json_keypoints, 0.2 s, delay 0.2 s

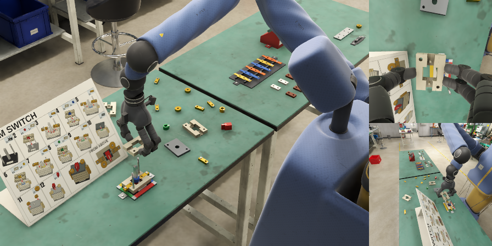R 646 148 119, 0 0 -100, -100 -2 0, 51, tips 0 -39 164, 15 35 162, -15 35 162. Base. Camera -404 939 1236, 57 -54 -62, -69 -72 0
{"arm": {"points": [645.8, 148.4, 238.9, 681.9, 149.1, 119.1, 610.8, 147.7, 118.8], "thumb": [0.0, -38.5, 164.1], "index": [15.2, 35.1, 162.0], "middle": [-15.2, 35.1, 162.0]}, "base": [0.0, 0.0, 0.000]}

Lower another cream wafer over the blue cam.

{"arm": {"points": [605.0, 196.3, 231.2, 632.2, 198.1, 111.0, 576.0, 195.1, 111.4], "thumb": [0.0, -29.3, 161.2], "index": [15.2, 29.2, 160.2], "middle": [-15.2, 29.2, 160.2]}, "base": [-0.1, -0.1, -0.001]}
